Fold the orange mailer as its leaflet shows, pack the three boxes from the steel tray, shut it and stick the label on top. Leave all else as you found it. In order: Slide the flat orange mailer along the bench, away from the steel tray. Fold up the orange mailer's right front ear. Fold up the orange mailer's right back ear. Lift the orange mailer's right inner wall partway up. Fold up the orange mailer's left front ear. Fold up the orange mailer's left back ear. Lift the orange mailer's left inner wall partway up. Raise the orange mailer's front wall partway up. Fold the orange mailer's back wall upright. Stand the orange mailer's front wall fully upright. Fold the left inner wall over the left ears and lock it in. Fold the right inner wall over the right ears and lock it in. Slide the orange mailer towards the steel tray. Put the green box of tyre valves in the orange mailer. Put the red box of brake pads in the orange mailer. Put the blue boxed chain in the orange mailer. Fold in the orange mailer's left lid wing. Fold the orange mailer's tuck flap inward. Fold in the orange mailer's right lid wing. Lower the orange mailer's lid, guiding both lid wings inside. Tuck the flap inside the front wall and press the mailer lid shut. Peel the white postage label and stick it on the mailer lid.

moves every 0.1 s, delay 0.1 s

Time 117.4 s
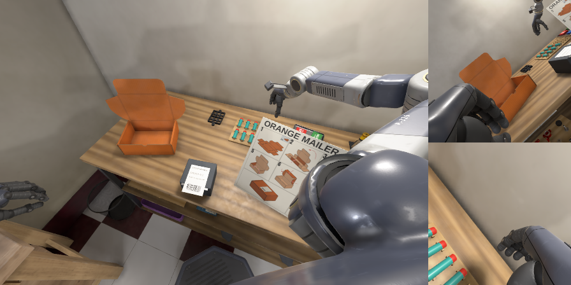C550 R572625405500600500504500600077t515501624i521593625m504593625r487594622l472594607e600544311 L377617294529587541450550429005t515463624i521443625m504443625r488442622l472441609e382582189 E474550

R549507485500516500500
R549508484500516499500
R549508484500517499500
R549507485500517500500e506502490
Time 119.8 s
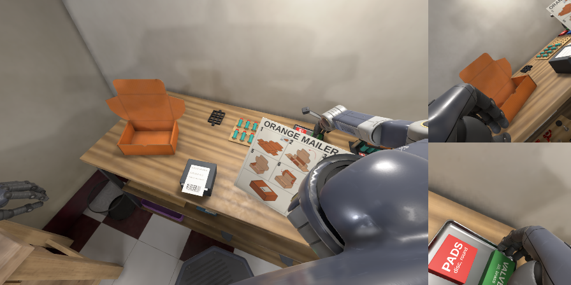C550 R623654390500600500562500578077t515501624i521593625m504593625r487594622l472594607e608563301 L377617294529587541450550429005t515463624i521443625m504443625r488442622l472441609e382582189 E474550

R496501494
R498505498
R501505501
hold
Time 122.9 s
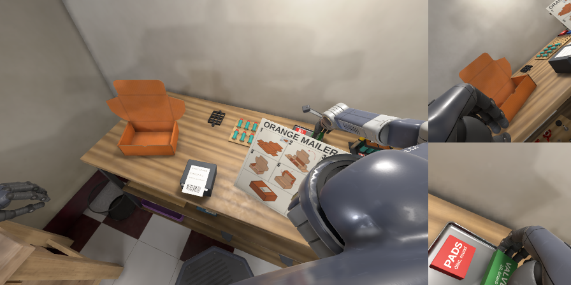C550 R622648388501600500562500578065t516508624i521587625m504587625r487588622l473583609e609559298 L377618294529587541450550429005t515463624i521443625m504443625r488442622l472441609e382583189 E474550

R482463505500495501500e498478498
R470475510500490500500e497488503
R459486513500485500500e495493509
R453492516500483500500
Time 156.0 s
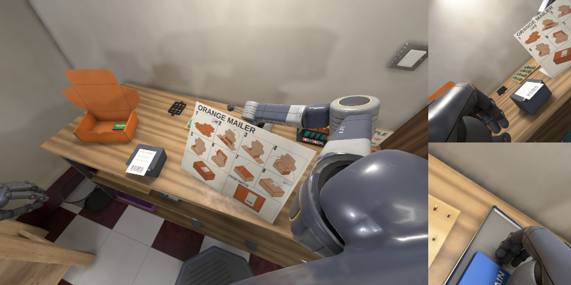C550 R546656400500600500551500586069t515494624i521580626m504576625r488579622l472574609e584570328 L377617294529587541450550429005t515463624i521443625m504443625r488442622l472441609e383582189 E474550

Ri500495500m500495500r500495500l500495500
Ri500494500m500495500r500495500l500495500
Ri500494500m500495500r500495500l500495500
Ri500494500m500495500r500495500l500495500
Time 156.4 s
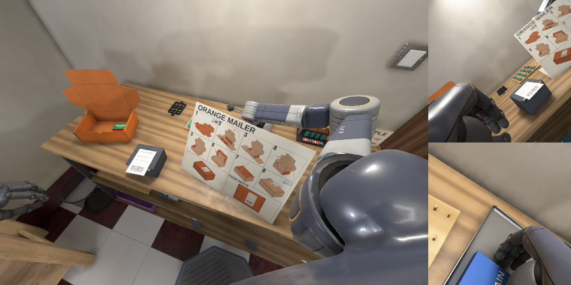C550 R546656400500600500551500586062t515494624i521574626m504570625r488573622l472568609e584570328 L377617294529587541450550429005t515463624i521443625m504443625r488442622l472441609e383582189 E474550

Ri500494500m500495500r500495500l500495500
Ri500494500m500495500r500495500l500494500
Ri500494500m500495500r500495500l500494500
Ri500494500m500495500r500495500l500494500
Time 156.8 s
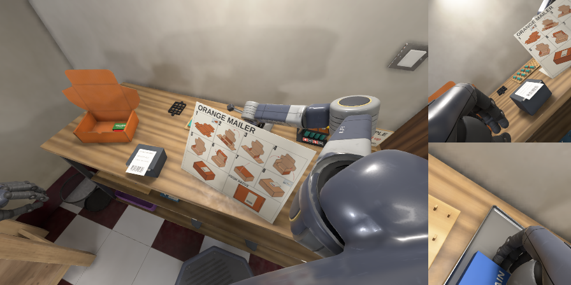C550 R546656400500600500551500586056t515494624i521566626m504565626r488567622l472562609e584570328 L377617294529587541450550429005t515463624i521443625m504443625r488442622l472441609e383582189 E474550

Ri500494499m500500499r500495500l500494500
Rr500495500l500494500
Rt500508501i500497499m500498499r500493500l500502500
Rt500515502i500495498m500496499
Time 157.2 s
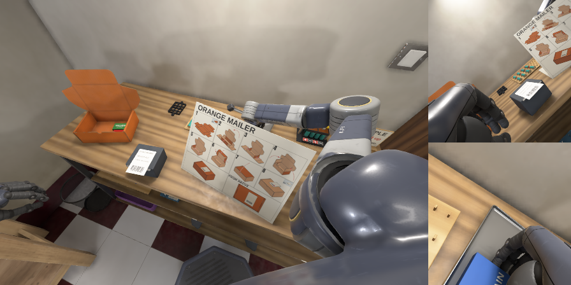C550 R546656400500600500551500586055t515493624i521562625m504564625r488561622l472554610e584570328 L377617293529587541450550429005t515463624i521443625m504443625r488442622l472441609e383582189 E474550

Rt500519502i500494498m500494499r500497499
Ri500493498m500496499r500496498
hold
hold
R501488500t499516502
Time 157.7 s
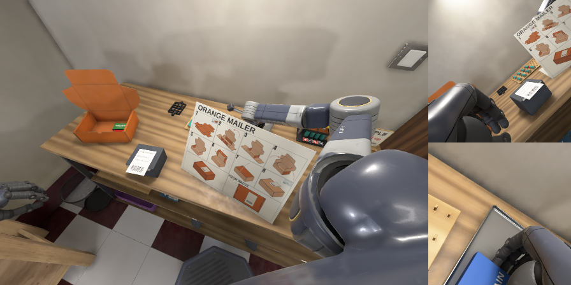C550 R546656400500600500551500586051t516496624i521562625m504562625r487560622l472559609e584570328 L377617294529587541450550429005t515463624i521443625m504443625r488442622l472441609e383582189 E474550

R502474501
R504459505e506476498
R505450508e505471499
R504449509e502474499
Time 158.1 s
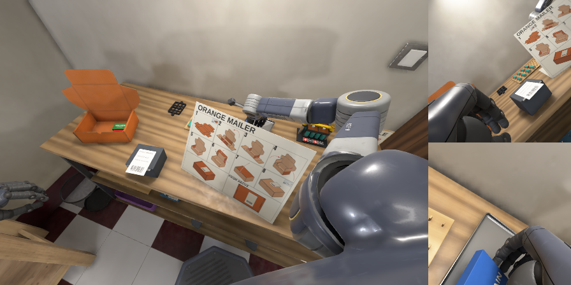C551 R546646401500600500551500586050t515497625i521563626m504562625r488557621l472559609e586564327 L377617293529587541450550429005t515463624i521443625m504443625r488442622l472441609e382582189 E474550

R502455510500498500500t500512501i499489497e500477499
R496467509500492500500
R489478507500486500500
R484486507500483500500t503510501i500488496
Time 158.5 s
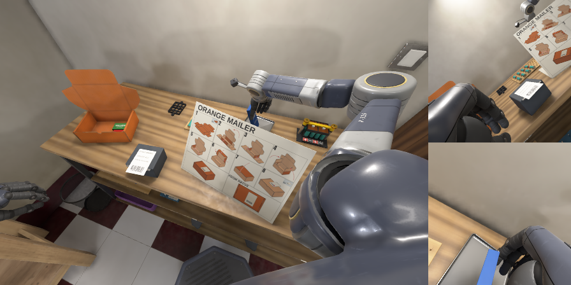C550 R547627406500600500546500589047t513500625i521565626m504558624r488556621l472559609e587554326 L377617294529587541450550429005t515463624i521443625m504443625r488442622l472441609e382582189 E474551

R481493506500482500500
R480494505500482501500e496499503
R480495505500482501500
R480495506501482500500
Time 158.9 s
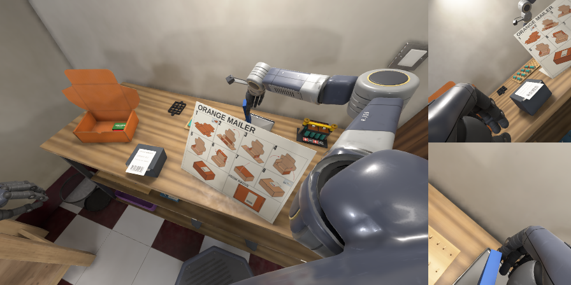C551 R539623409500600500521500598048t515498625i521564626m504558624r488556621l472559609e586553326 L377617293529587541450550429005t515463624i521443625m504443625r488442622l472441609e382582189 E474550

R480494506501482500500
R480494505500482500500
R480495505500482500500
R480495505500482500500e492506506
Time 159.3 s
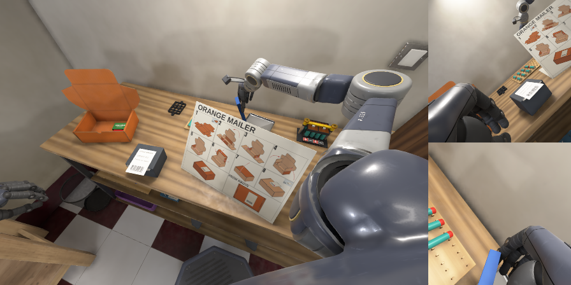C551 R530621412500600500494500600048t515498625i521564626m504558624r488556621l472559609e585555328 L377616293529587541450550429005t515463624i521443625m504443625r488442622l472441609e383582189 E474550

R481494505500482500500e490504507
R480495505500482501500e489506507
R480495505500482501500
R480493506500481500500
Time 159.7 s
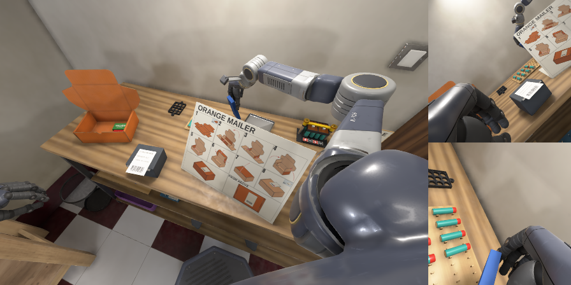C550 R521620414500600500467500594048t515498625i521564626m504558624r488556621l472559609e581558330 L377617293529587541450550429005t515463624i521443625m504443625r488442622l472441609e383582189 E474550

R481494505500481500500
R481495505500482500500
R482495505501483500500
R489496502501490500500
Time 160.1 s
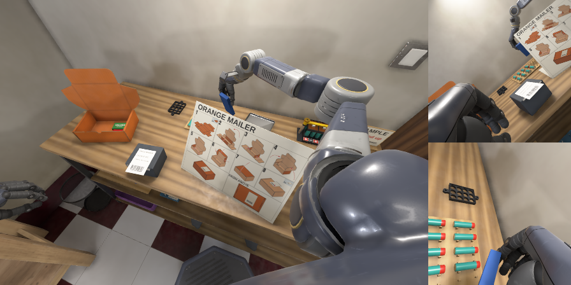C551 R512618417500600500442500581048t515498625i521564626m504558624r488556621l472559609e574562334 L377616293529587541450550429005t515463624i521443625m504443625r488442622l472441609e382582189 E474550

R497498500500497500500
hold
Rt502512501
hold
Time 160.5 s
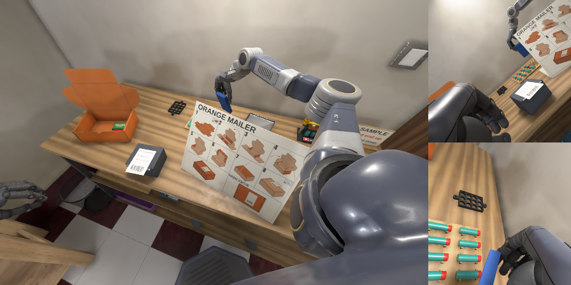C551 R509617418500600500435500576048t515498625i521564626m504558624r488556621l472559609e571564335 L377616293529587541450550429005t515463624i521443625m504443625r488442622l472441609e383582189 E474550

hold
B501502499
B503506496
B507513491
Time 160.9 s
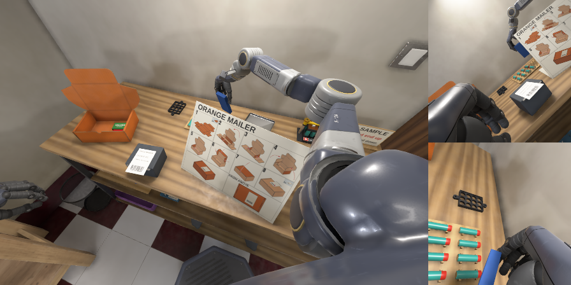C551 R509617418500600500435500576048t516499625i521564626m504558624r488556621l472559609e571564335 L377616293529587541450550429005t515463624i521443625m504443625r488442622l472441609e382582189 E474550

B512520486
B516527481
R496498499500499499500 B519533477
B522539473
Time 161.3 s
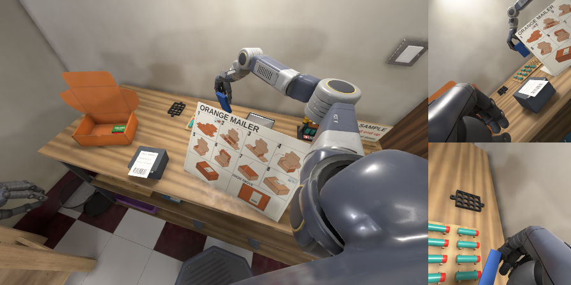C550 R508617419499600500435500576048t516499625i521564626m504558624r488556621l472559609e570564336 L376616294529587541450550429005t515463624i521443625m504443625r488442622l472441609e381582189 E474550

B526544469
B528548466
B530551464
B533555462
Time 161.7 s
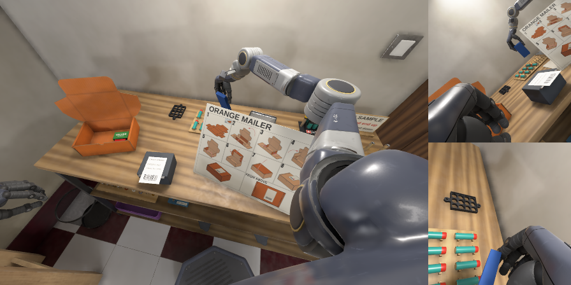C550 R508617419500600500434500575048t516499625i521564626m504558624r488556621l472559609e570564336 L377616294529587541450550429005t515463624i521443625m504443625r488442622l472441609e382582189 E474550

B535558460
B535559458
B536559457
B536560457
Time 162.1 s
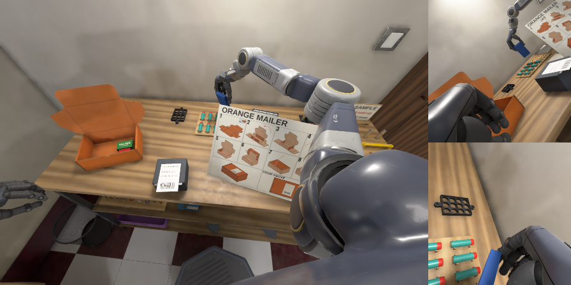C550 R509617419500600500434500575048t516499625i521564626m504558624r488556621l472559609e571564336 L377616294529587541450550429005t515463624i521443625m504443625r488442622l472441609e383582189 E474550

B536560458
B535558459
Rt502511501i499490497 B533555461
B531553463
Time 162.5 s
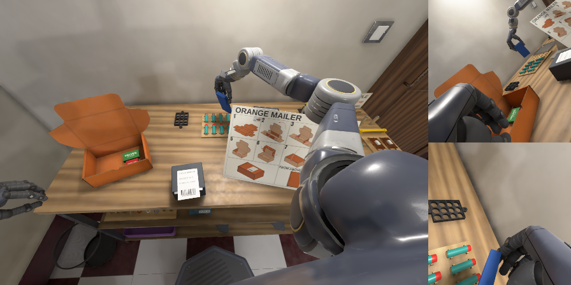C550 R509617419500600500434500575048t516499625i521564626m504558624r488556621l472559609e571564336 L377616294529586541450550429005t515463624i521443625m504443625r488442622l472441609e383582189 E474550

B529549465
B527545468
B523540472
B520535476
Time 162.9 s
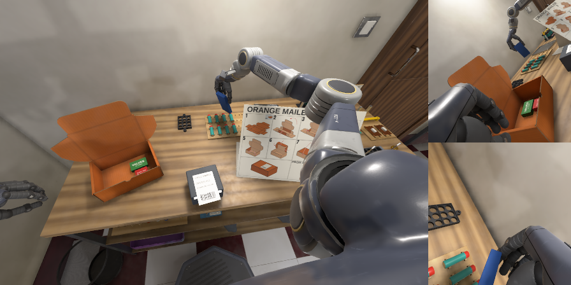C550 R509617418500600500434500575048t517498625i521564626m504558624r488556621l472559609e572564336 L377616293529586541450550429005t515463624i521443625m504443625r488442622l472441609e383582189 E474550

B517529480
B513522484
B509516489
B505509494
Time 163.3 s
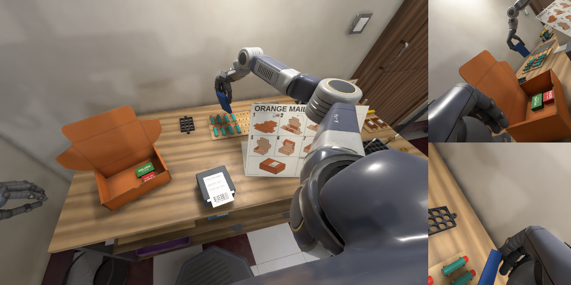C551 R509617418500600500434500575048t517498625i521564626m504558624r488556621l472559609e572564335 L377616293530586541450550429005t515463624i521443625m504443625r488442622l472441609e384582189 E474550

hold
hold
hold
E514502
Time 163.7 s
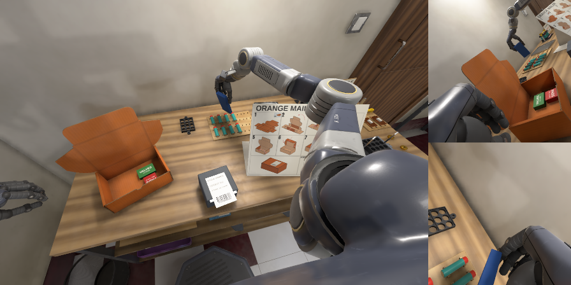C551 R509617418500600500434500575048t517498625i521564626m504558624r488556621l472559609e572564335 L377616293529587541450550429005t515463624i521443625m504443625r488442622l472441609e383582189 E474550

E542508
E574514
Rt500511501l500499500 E599519
E607521
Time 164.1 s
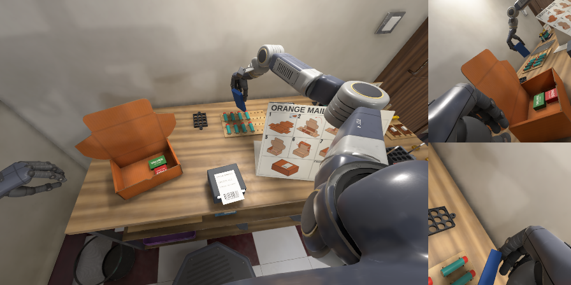C552 R535617415500600500446500584048t517498625i521564626m504558624r488556621l472559609e585563324 L387616311535587536440550437005t515463624i521443625m504443625r488442622l472441609e377581206 E483552

E596519
E566513
hold
hold
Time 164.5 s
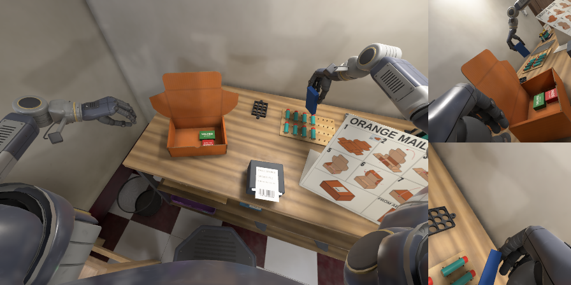C557 R606615386500600500484500599048t516498625i521564626m504558624r488556621l472558609e615562283 L428614351546587519420550467005t515463624i521443625m504443625r488442622l472441609e377580259 E506557

hold
hold
hold
hold
R486497492500494500500 L502503507501500498500
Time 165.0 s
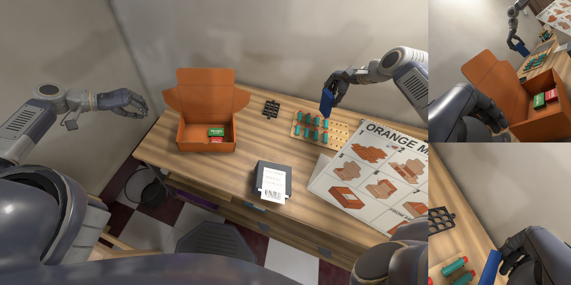C557 R613615381500600500489500599048t516498625i521564626m504558624r488556621l472558609e617562277 L434614354547587517419550471005t515463624i521443625m504443625r488442622l472441609e378580265 E509557

R471496485500488500500 L504508516501500496500
R466496483500486500500 L505510520502501496500
R467496483500486500500e504501493 L505509520502501496500e513518522
R467495483500486500500e503500494 L505509519502500496500
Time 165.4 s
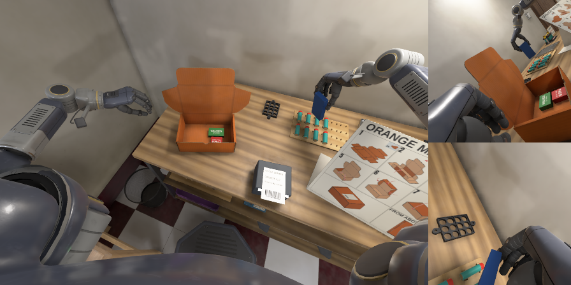C557 R602614376500600500472500596048t516499625i521564626m504558624r488556621l472558609e619563274 L436617362552584518421555473005t515463624i521443625m504443625r488442622l472441609e381584271 E509557

R466495483500486501500e502501496 L505509519502500496500
R467496483499486501500e500502500 L505509520502500496500
R468496484499486500500e500502501 L505508518502500496500e514511521
R467496484500486500500e499502501 L503504510e510509513
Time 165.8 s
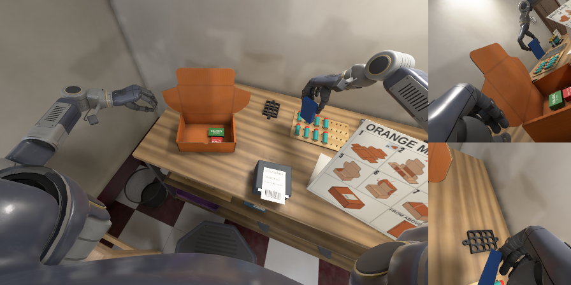C557 R587613369500600500453500588048t516499625i521564626m504558624r488556621l472558609e620563271 L438622371557580519425561474005t515463624i521443625m504443625r488442622l472441609e386590280 E509557

R466496483500486500500e499501502 L501502502
R467495483500485501500e498501504
R467495483500485501500 L500499498500500500500
R467496484500486500500
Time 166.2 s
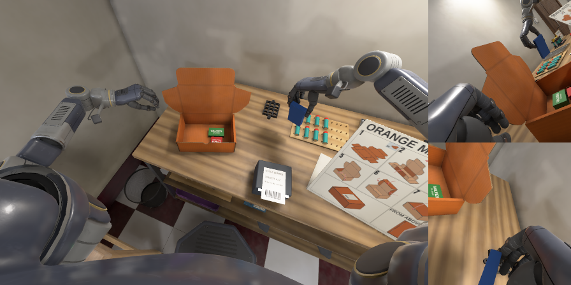C557 R573611362500600501434500575048t516499625i521564626m504558624r488556621l472558609e620564271 L438623372558579520425562475005t515463624i521443625m504443625r488442622l472441609e389592283 E509557

R466496486499486500500
R466496487499486500500e493499513
R465497489500486500500e492499514
R464497491501487500500e490502516
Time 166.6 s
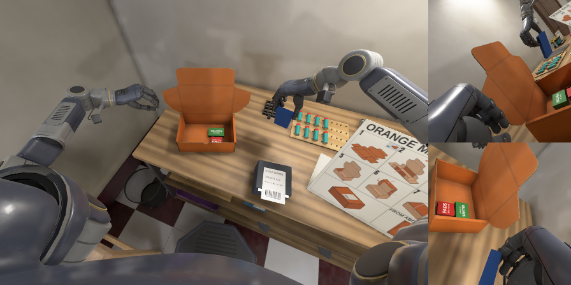C557 R557611356500600500420500559048t516499625i521564626m504558624r488556621l472558609e618564274 L439623372558579520425562475005t515463624i521443625m504443625r488442622l472441609e389592283 E509557

R463497493501487501500e489502517
R463498495501488502500e487502519 L500499499
R462498498501489502500e485503520
R461498500502489501500e481505523
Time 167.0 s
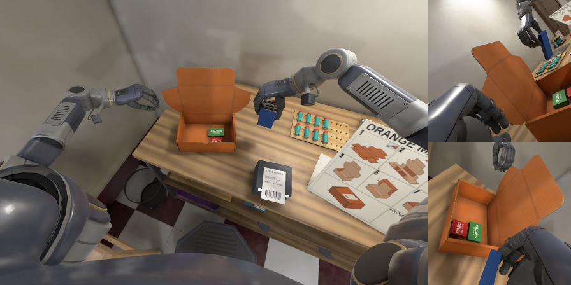C557 R541610354498600502410498543048t516499625i521564626m504558624r488556621l472558609e614565282 L439622373558579520425562475005t515463624i521443625m504443625r488442622l472441609e389592283 E509557

R460498502502488501500e478503525
R460499503502488501500e476501525
R460498503502488501500e474503524
R460498503502489502500e472505523
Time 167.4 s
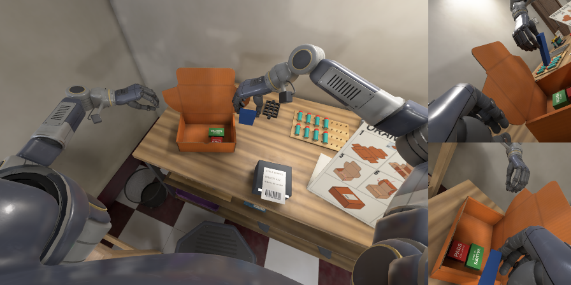C557 R523610355497600504403496526048t516499625i521564626m504558624r488556621l472558609e605566292 L439622372558579520425562475005t515463624i521443625m504443625r488442622l472441609e389592283 E509557

R461499503502489502500e472502521
R462499503502489501500
R462499503502490501500
R462500503503494501500
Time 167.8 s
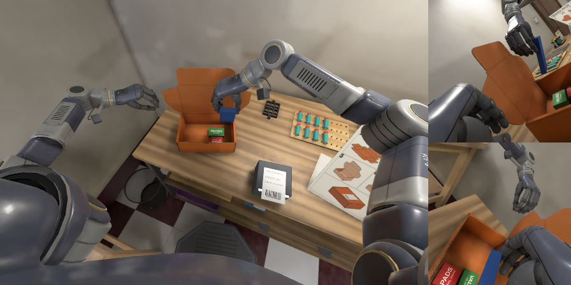C557 R505610357494600505401493509048t516499625i521564626m504558624r488556621l472558609e592567301 L439623372558579520425562475005t515463624i521443625m504443625r488442622l472441609e389592283 E509557

R463500504e471498514
R463500504503500500500e471495513
R465501504e471497511
R470505503503500500500e475501508
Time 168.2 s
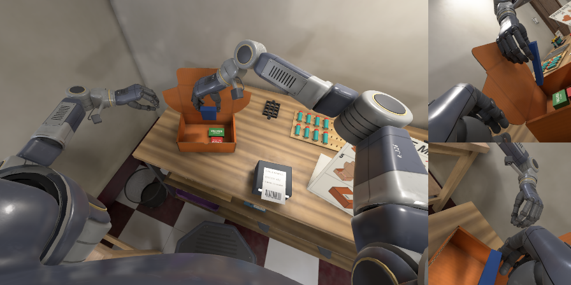C557 R488611360493599509400493505048t516498625i521564626m504558624r488556621l472558609e579567308 L439623372558579520425562475005t515463624i521443625m504443625r488442622l472441609e389592283 E509557

R477510503503500500500e480504505
R487517502503500500500e487509502
R496523501e494512499
R500527500502501501500e498515498
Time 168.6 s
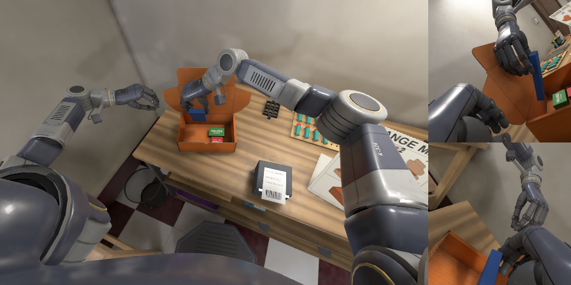C557 R480618362494599512400493504048t516498625i521564626m504558624r488556621l472558609e571569310 L439623372558579520425562475005t515463624i521443625m504443625r488442622l472441609e389592283 E509557

R500525500503501501500e498515498
R501514499502500500500e498509499
R501503498e498502500
hold
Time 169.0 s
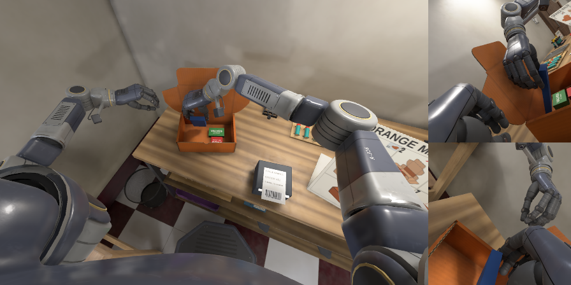C557 R479626362493599514400492505048t516498625i521564626m504558624r488556621l472558609e570574309 L439623372558579520425562475005t515463624i521443625m504443625r488442622l472441609e389592283 E509557

hold
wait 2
R501498499 L501498499
L501498500
hold
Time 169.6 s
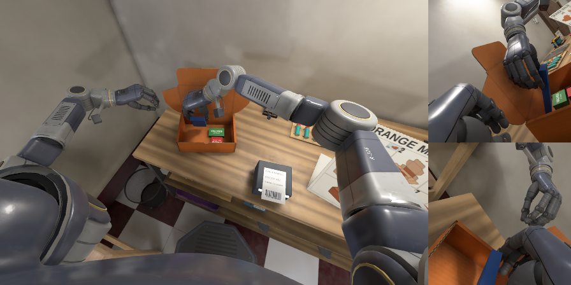C557 R479627362493599514400492505048t516498625i521564626m504558624r488556621l472558609e571574309 L439623372558579520425562475005t515463624i521443625m504443625r488442622l472441609e389592283 E509557

hold
hold
R503508498
R504517497500499500500
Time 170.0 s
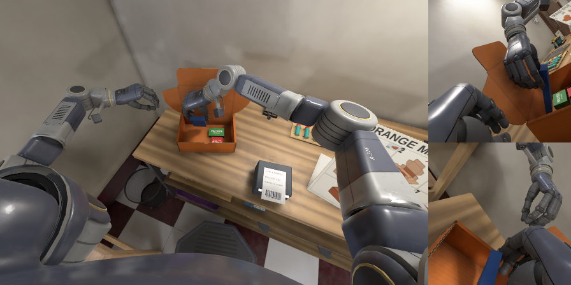C557 R479627362493599514400492505048t516498625i521564626m504558624r488556621l472558609e570574309 L439623373558579520425562475005t515463624i521443625m504443625r488442622l472441609e389592283 E509557

R503518497
R501512497501500500500
R501508493503500499500
R501505489504500499500t500510501i500491498
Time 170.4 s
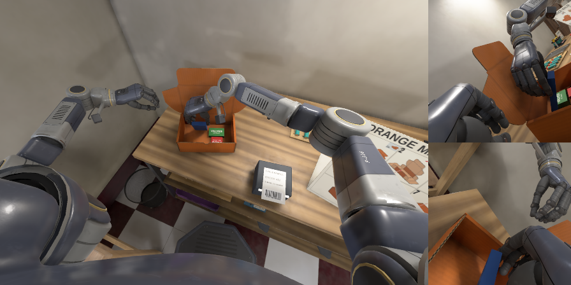C557 R480634361493599515400492504048t516498625i521564626m504558624r488556621l472558609e570579308 L439623373558579520425562475005t515463624i521443625m504443625r488442622l472441609e389592283 E509557

R501504487505500500500e509500498
R501505485506500500500e511499497
R501507486507500500500e510500497
R500509488507500500500
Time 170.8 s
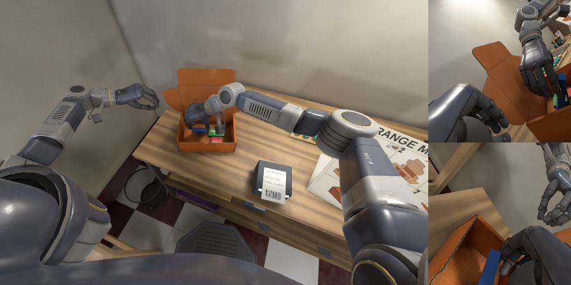C557 R480637357494597522400493504048t516499625i522565626m504558624r488556621l472558609e575579307 L439622373558579520425562475005t515463624i521443625m504443625r488442622l472441609e389592283 E509557

R500512491506500500500
R501516495505500500500 L501499499
R501517497504500500500t500511501i499490497m500499500
R501516498504500500500
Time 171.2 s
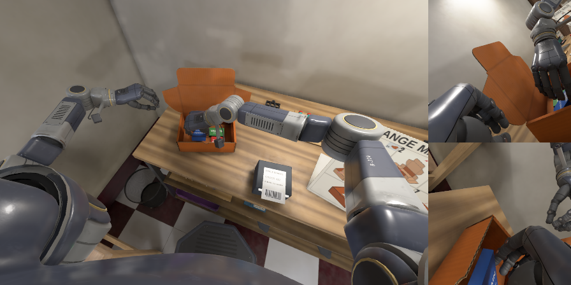C557 R480642354494595531400492503048t516499625i522565626m504558624r488556621l472558609e578581305 L439622373558579520425562475005t515463624i521443625m504443625r488442622l472441609e389592284 E509557

R501514498
R501511498e497505499
R501506499e498502500
Rt501508501i499492498e499501500
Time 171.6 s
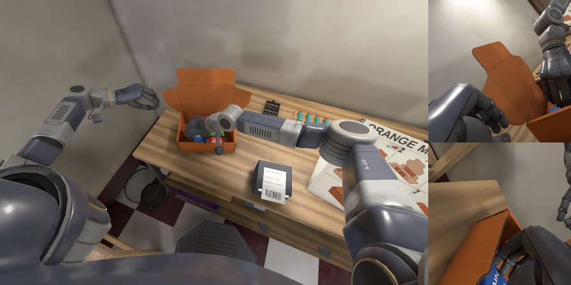C557 R480649353494594534400492503047t515499625i522565626m504557624r488556621l472558609e577584304 L439622373558579520425562475005t515463624i521443625m504443625r488442622l472441609e389592283 E509557

R500499499t500503500i500497499
Rt500499500i500501500m500501500r500501500l500501500
R501499498t500498500i500502500m500503500r500503500l500503500
Rt500493499i500510500m500510500r500510500l499509500
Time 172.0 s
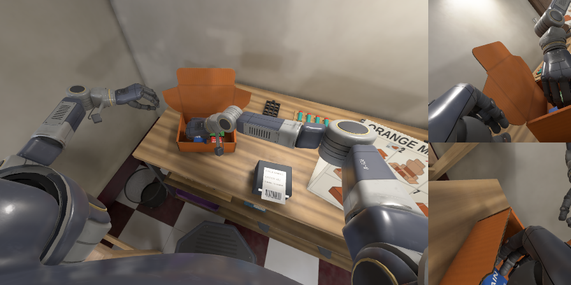C557 R480649354494594534400492503046t515499625i521564626m504557624r488556621l472558609e577584304 L439622373558579520425562475005t515463624i521443625m504443625r488442622l472441609e389592283 E509557

Ri500517500m500515501r500517501l500513500
Rt500497500i500520499m500525501r500521501l499519501
Rt500501500m500520501r500516501l501520500
Rt500504500r500514500l500517499
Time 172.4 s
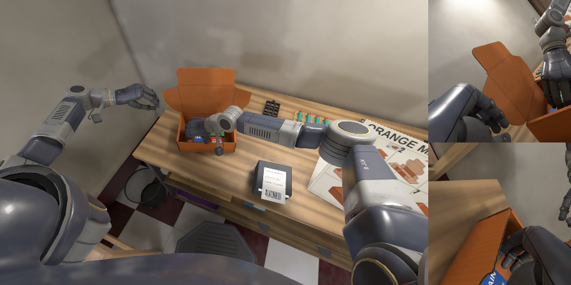C557 R480649354494594534400492503069t515493624i522580626m504573625r488572622l471572610e577584304 L439622373558579520425562475005t515463624i521443625m504443625r488442622l472441609e389592283 E509557

Rt500506500i500502500m500505500r500509500l502510499
Rt500506500
R502499499t500506500l501501500
R503499499t500507500
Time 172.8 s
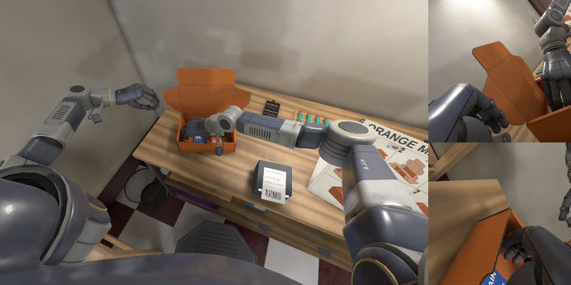C557 R480649354494594534400492503073t515498624i522587625m504586625r487586622l472589609e577584304 L439622373558579520425562475005t515463624i521443625m504443625r488442622l472441609e389592283 E509557

R504499499t500507500
R504499499
R504498498
R504498498
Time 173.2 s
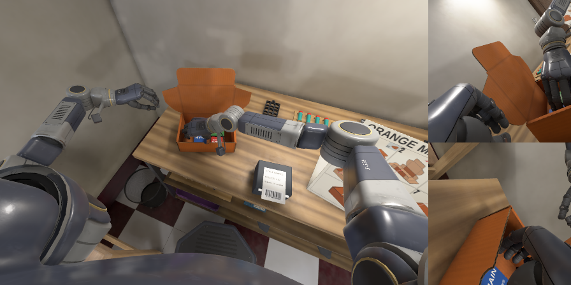C557 R482649354494594534400492503065t516506624i522587626m504586625r487587622l473589609e578584304 L439622373558579520425562475005t515463624i521443625m504443625r488442622l472441609e389592283 E509557

R504499499
R504499499
R504499499
R503499499
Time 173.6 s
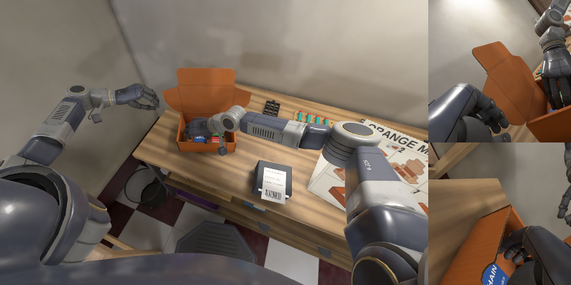C557 R483649354494594534400492503065t516507625i522587626m504586625r487587622l473589609e579584303 L439622373558579520425562475005t515463624i521443625m504443625r488442622l472441609e389592283 E509557

R502499498
hold
R501500499
hold
